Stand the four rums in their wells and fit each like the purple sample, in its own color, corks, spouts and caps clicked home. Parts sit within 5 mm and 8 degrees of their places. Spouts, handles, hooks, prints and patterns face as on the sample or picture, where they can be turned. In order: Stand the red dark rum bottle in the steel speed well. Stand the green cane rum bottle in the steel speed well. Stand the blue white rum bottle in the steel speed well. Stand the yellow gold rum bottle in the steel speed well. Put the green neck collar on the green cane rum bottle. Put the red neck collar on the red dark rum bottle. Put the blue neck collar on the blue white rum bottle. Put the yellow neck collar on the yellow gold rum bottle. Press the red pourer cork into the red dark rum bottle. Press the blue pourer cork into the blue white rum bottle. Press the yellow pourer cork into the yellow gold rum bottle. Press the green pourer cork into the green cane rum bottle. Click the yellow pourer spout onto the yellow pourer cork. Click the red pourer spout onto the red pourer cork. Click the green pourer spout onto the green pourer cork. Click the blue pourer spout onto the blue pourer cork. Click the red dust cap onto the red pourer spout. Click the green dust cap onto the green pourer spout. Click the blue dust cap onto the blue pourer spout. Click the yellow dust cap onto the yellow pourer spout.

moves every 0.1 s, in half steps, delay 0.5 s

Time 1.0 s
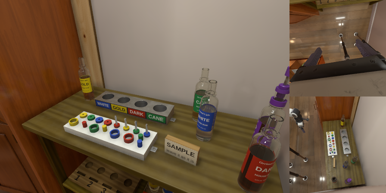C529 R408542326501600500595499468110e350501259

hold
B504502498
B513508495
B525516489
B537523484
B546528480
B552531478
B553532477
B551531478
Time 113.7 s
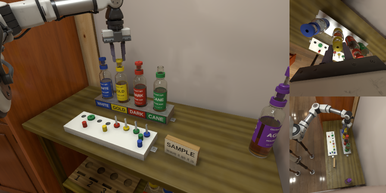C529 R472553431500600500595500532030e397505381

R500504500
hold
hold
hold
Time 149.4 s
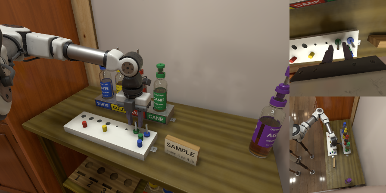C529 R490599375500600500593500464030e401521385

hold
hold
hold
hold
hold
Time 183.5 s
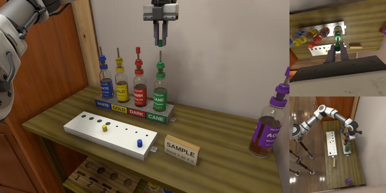C529 R515533409500600500593500464016e429491386

hold
R500508500
R500514500
R500520500
R500520500
R500522500
R500524500
R500528500
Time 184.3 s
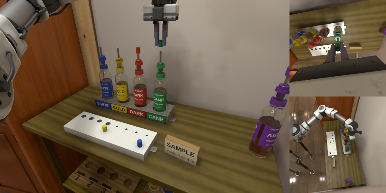C529 R515534409500600500593500464016e429491386

R500528500
R500528500
R500534500
R500536502
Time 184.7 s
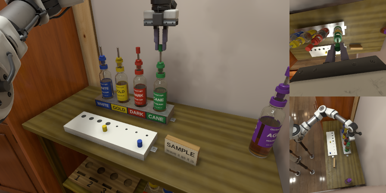C529 R515538409500600500593500464016e428493387

R500534502
R500522502
R500510502
R500500502
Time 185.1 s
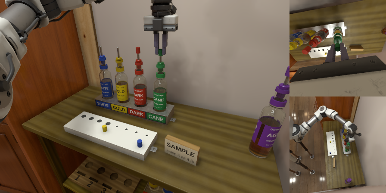C529 R515542409500600501593500464016e427495387

R500494500
R500492500
R500490498
hold
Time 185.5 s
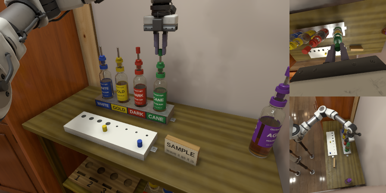C529 R515542409500600501593500464016e427495387

hold
hold
R500500500
R500504500500500500517
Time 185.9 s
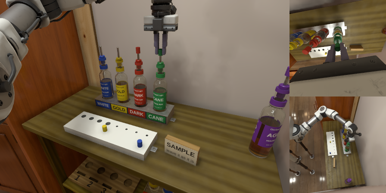C529 R515542409500600500593500464016e428495387

R500504500
hold
hold
hold
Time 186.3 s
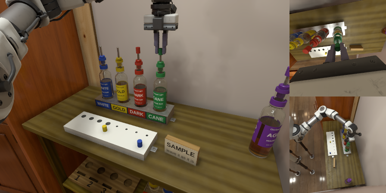C529 R515541409500600500593500464016e428494387

hold
hold
hold
R500486500
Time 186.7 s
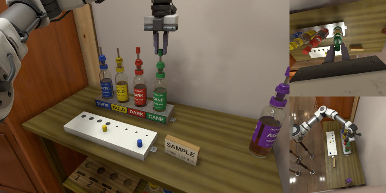C529 R515542409500600500593500464027e428494387

R498472496
R490462479
R482466460
R473496439
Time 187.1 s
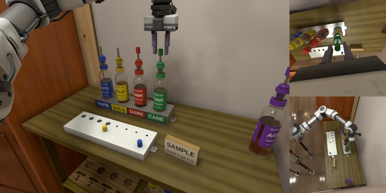C529 R515542409500600500593500464033e428494387

R468532426
R470562426
R473574433
R475582439
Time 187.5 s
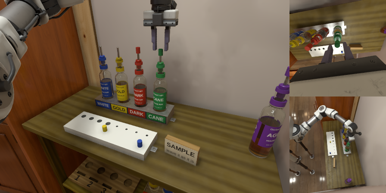C529 R514537407500600500593500464033e427492386

R474584441
R476586443
R478586445
R478586445
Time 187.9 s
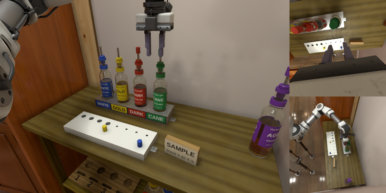C529 R508541393500600501593500464033e418493385

R476586445
R476586447
R478584447
R479580449
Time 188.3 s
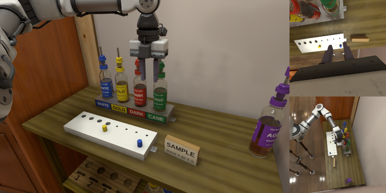C529 R503558381500600500593500464033e412499386

R481574456
R486560466
R491544477
R495526487
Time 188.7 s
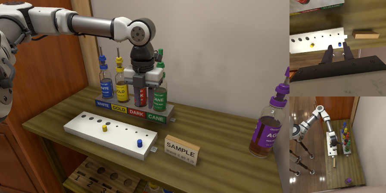C529 R498577369500600500593500464033e410507386

R497516494
hold
hold
hold
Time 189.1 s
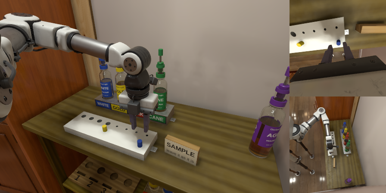C529 R494592360500600500593500464033e410514387

hold
hold
hold
hold
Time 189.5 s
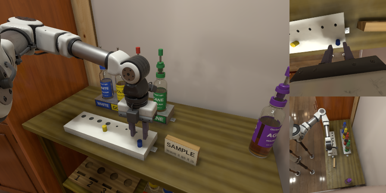C529 R493596358500600500593500464033e410516388

R500520500
R500540500
R500546498
R500540498
R500524498
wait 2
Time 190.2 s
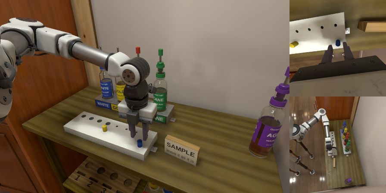C529 R493599358500600500593500464033e410516388

R500500500500500500467
hold
hold
hold
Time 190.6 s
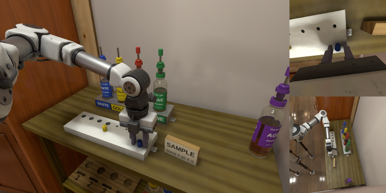C529 R493606357500600500593500464033e412521388

hold
hold
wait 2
R500484500
R498468504
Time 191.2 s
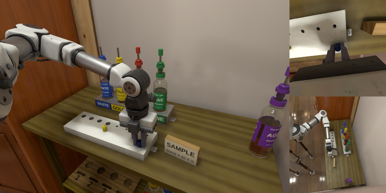C529 R493606357500600500593500464017e412521388

R492450513
R485440526
R472432549
R462430566
R460430574
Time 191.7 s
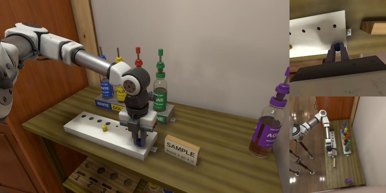C529 R493603357500600500593500464016e412520388

R459432576
R459434578
R457434578
R457434578
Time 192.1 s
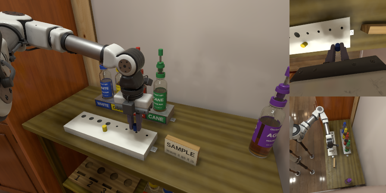C529 R489591365500600500593500464016e405512385

R457436578
R457436580
R457436580
R457434578
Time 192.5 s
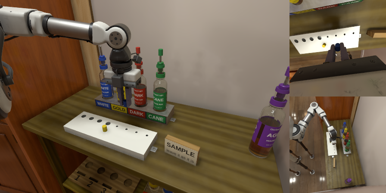C529 R481576381500600500593500464016e392504378

R457434578
R459436578
R459436578
R459436580
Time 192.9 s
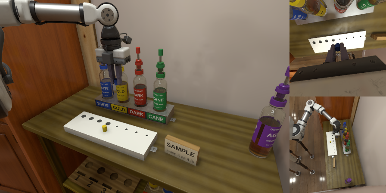C529 R472562398500600500593500464016e385499372

R459436580
R461446578
R466456573
R475472562
